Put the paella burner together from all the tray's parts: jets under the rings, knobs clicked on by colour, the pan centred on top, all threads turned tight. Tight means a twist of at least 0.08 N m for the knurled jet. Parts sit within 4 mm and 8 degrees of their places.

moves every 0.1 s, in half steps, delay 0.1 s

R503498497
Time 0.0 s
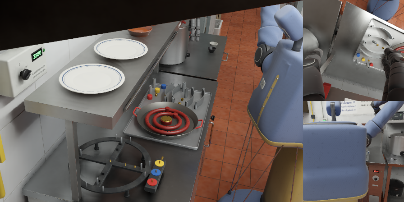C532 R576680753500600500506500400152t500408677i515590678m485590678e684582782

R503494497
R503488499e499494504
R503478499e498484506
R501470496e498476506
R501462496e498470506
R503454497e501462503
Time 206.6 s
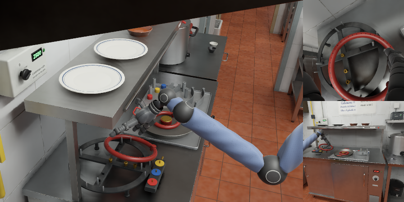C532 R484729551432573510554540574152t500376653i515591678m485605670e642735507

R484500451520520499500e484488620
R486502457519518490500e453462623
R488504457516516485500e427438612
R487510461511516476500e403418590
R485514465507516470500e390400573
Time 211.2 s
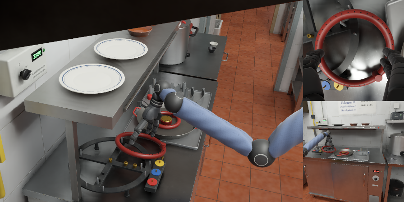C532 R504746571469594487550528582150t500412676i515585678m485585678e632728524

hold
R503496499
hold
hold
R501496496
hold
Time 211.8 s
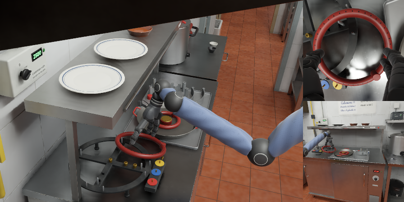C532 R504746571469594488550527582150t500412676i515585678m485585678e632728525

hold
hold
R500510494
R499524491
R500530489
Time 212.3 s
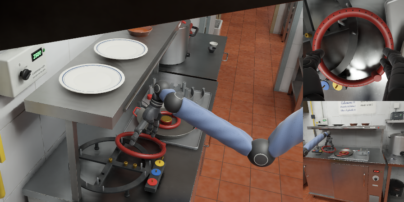C532 R503749571469594488550527582150t500412676i515585678m485585678e632729524

R500530489
R497530490
R496528492
R498518493
R500512494
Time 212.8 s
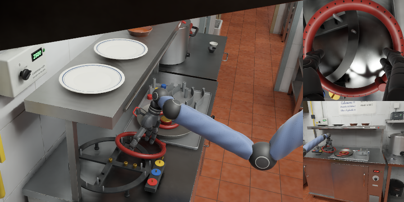C532 R502757569469594488550527582150t500412676i515585678m485585678e633729520

R501504496
hold
hold
Rt500491499i500508499m500508499
Rt500489497i500512497m500512497
Rt500488495i500512496m500512496
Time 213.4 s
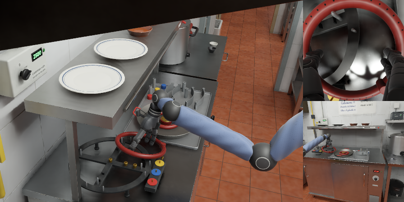C532 R502758569469594488550527582152t500405676i515593677m485592677e633729519

Rt500490494i500509496m500510496
Rt500489493i500514493m500510495
Ri500519490m500516492
Rt500488492i500523486m500520488
Rt500486492i500526484m500523485
Rt500482491i500525484
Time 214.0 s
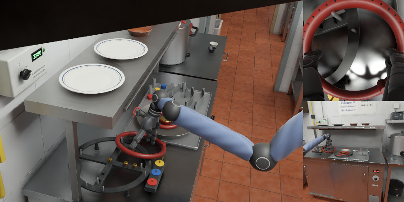C532 R502758568469594487550527582152t500410676i515599674m485601674e633729519

Rt500477490i500524483m500520486
hold
hold
R499486496506502496500
R498476495509502493500
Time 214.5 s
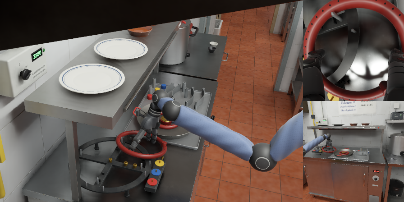C532 R502758569469594487550528582152t500414679i515604673m485605671e633729520

R495466496514502490500
R495460496514500490500
R492458497515502493500
R492464499514504497500
R496476501509504499500
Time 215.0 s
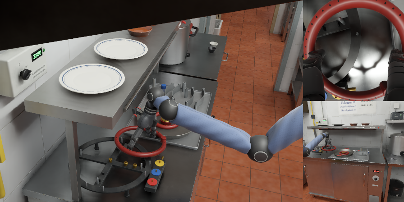C532 R500751568476597500554513583152t500414679i515604673m485605671e633727535

hold
hold
hold
R496488501506504500500
R487484502510508502500
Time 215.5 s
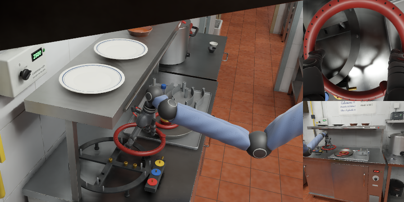C532 R499750568477597503555511583152t500414679i515604673m485605671e633726538

R479480499514512503500
R471480492514516503500
R464482483511516504500
R456484473505514504500
R454486468501514504500
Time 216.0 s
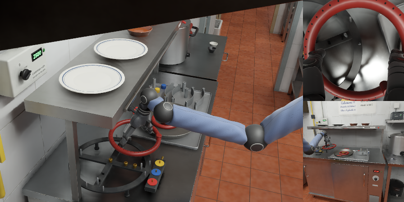C532 R491747567476596516566504575152t500414679i515604673m485605671e627721543

R455486466498514506500
R457488465498514506500
R460488464499512504500
R464488459499514504500
R470490455497514501500
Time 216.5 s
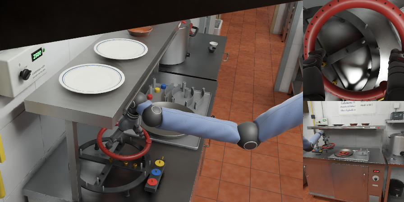C532 R478746558475595518575507566152t500414679i515604673m485605671e617714536

R474494448496514501500
R479492446496514499500
R485494443495516496500
R484494445495516496500
R486498450493512495500
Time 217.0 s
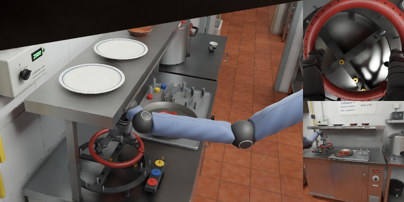C532 R472747545479596517584509553152t500414679i515604673m485605671e608707528

R486500457493510495500
R488506468492508493500
R490508479492504493500
R493508489494500493500
R497502490495500496500
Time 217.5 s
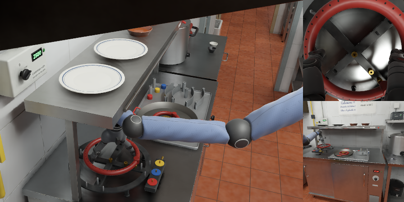C532 R468750537485598513588507546152t500414679i515604673m485605671e602702521

R500496494
hold
hold
hold
hold
hold
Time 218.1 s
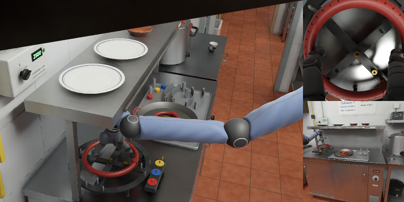C532 R467752536487599510588507546152t500414679i515604673m485605671e601700519

R504490499
hold
R504490501
hold
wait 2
R501498498e494492493
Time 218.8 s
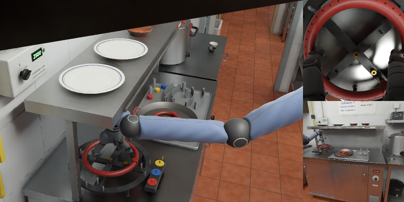C532 R467751536487599510588507546152t500414679i515604673m485605671e601700519

R500504500
R502510501
R503510499
R505512498
R505510498
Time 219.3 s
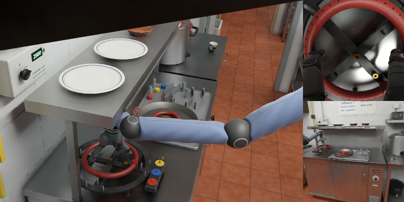C532 R467755536487599510588507546152t500414679i515604673m485605671e601700518

R505504498
hold
hold
Rt500489493i500501499m500486507
Rt500487492i500502498m500484507
Rt500488493m500486507
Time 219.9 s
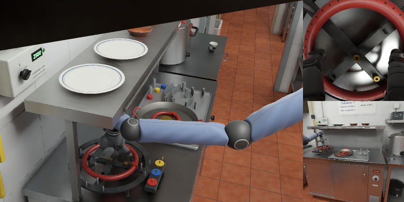C532 R467757536487599511588507546152t500412677i515602674m485602673e601701518

R501492498500500500500t500490495i500504498m500492504
R499496497t500491495m500498501
R499494497i500504497
R501492498t500489494i500502499
Rt500489494i500501499
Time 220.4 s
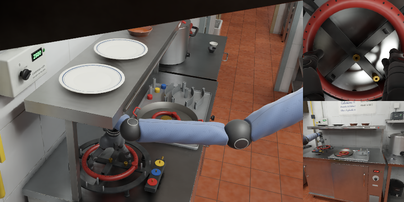C532 R467757536488599511588506547152t500411675i515601674m485590678e601700518

hold
Rt500490494
R501496498
Rt500491494
R499494497t500506504i500490501m500496500
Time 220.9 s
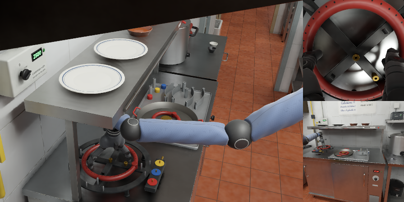C532 R468757536487599511588506547152t500409672i515596677m485590678e601701518

R499484497t500510505i500482501m500488500
R499472497
R503462499t500505502m500491499
R506452502503500503500i500498499
R513450511518492515500i500498500
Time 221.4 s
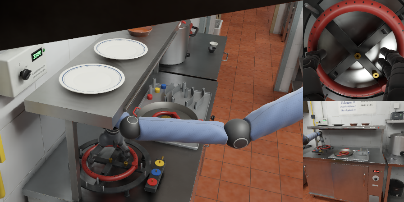C532 R467751536487599511588507547136t500419676i515578678m485577678e601700520

R521454518532482529500t500502502i500496501m500497501
R532454529540476532500t500516504i500486502m500486502
R541450545538474529500t500504501i500499500m500498501
R551458563530474522500t500512501i500493501m500492501
R559468577522474515500t500495497i500506498m500508498
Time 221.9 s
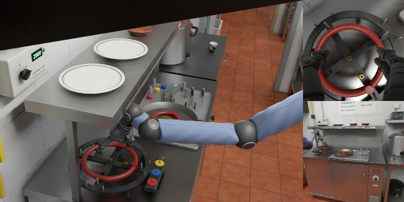C532 R474739545461586533576510564120t500427679i515570680m485569679e621717541

R561476588514476507500t500496498m500506499
R566482594510476502500
R569486598507476498500
R569488598508476496500
R569490598507476494500i500501500
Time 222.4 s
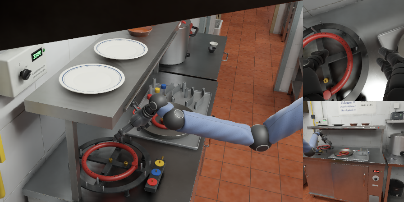C532 R490734569450581531559506581129t500424677i515575678m485575678e642730547

R569490598505476491500
R569492596504476489500
R568494593505476487500
R566494594504476482500
R564496592503476480500
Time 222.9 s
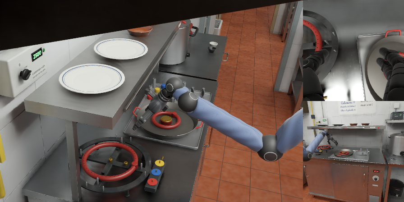C532 R507733595452585523538497592130t500423677i515576678m485575678e648735541

R563502589502476477500
R563510589503476474500
R562522587500476470500
R560534586497476467500e480474548
R555552582492476465500e475470551
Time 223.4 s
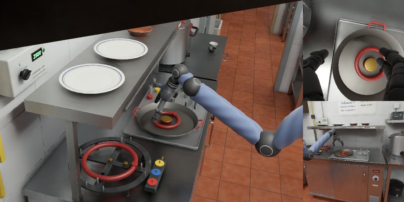C532 R524738619468594514514490598130t500423677i515576678m485575678e646731550

R551562576490478464500e475464561
R544566567487482465500e474460561
R539562557486484467500
R523538530492492480500
R510510508498498493500
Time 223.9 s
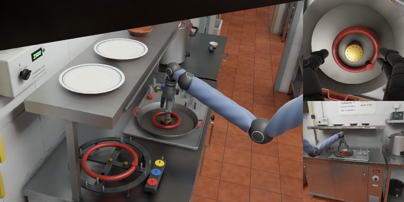C532 R536755637497600500495500600130t500423677i515576678m485575678e641723562

hold
hold
hold
hold
R500498500
